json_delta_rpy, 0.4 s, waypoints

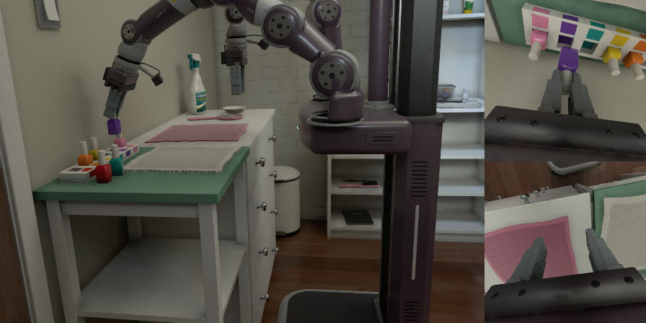R 339 -110 962, 0 0 -100, 0 100 0, 60. L 653 110 930, 42 2 -91, -2 100 1, 16. Base. Camera 106 1227 1086, 16 -95 -25, -99 -16 -4

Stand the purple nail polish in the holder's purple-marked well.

{"right": {"position": {"x": -0.1, "y": 0.2, "z": 0.1}}, "left": {"position": {"x": 14.1, "y": -6.9, "z": -36.2}, "rotation": {"roll": -0.3, "pitch": -0.5, "yaw": -0.2}, "grip": 0.10}}
